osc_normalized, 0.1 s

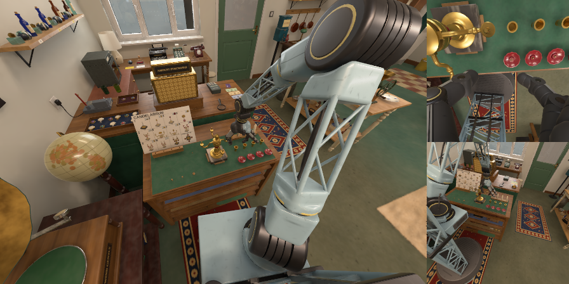R 597 -46 218, 0 1 -100, 5 -100 -1, 65, tips 0 -45 175, 30 124 157, 0 44 178, -30 122 159. Base. Head -8 49. Camera 17 193 909, 65 -9 -75, -14 -99 0

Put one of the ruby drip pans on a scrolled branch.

[-0.030, -0.081, -0.091, 0.005, -0.001, -0.218, 0.08, 0.000, 0.000, 0.000, 0.000, 0.000, 0.000, 0.000, 0.000, 0.000, 0.000, -0.007, 0.002, 0.000, 0.000, 0.000, 0.000, 0.000]
